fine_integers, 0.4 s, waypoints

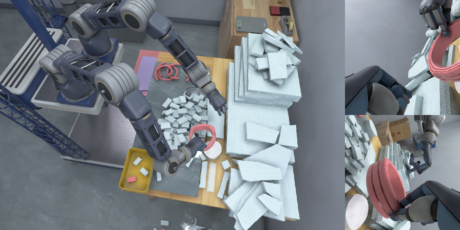R 803 -310 170, 53 16 -83, 35 86 38, 0, tips 11 33 106, 15 46 106, 5 37 55, -9 35 48. L 866 -150 207, 41 -20 -89, -54 73 -41, 0, tips 18 -37 68, 15 -40 104, 5 -37 62, -8 -34 55. Camera 742 -608 972, -10 48 -87, 99 16 -2
80261,-31033,16956,6149,25281,3960,0,1091,3295,10606,1465,4550,10621,524,3741,5470,-854,3519,4841,86594,-15046,20740,-9329,26052,-4738,0,1805,-3705,6765,1451,-3971,10446,495,-3690,6211,-848,-3351,5535

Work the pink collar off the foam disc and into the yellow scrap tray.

71371,-35951,17612,6591,25354,4346,0,1377,4731,10266,1586,3349,10215,525,3719,5412,-856,3515,4850,85171,-9140,21485,-9867,25858,-4603,0,1814,-3719,6757,1380,-4063,10501,496,-3695,6208,-850,-3353,5527
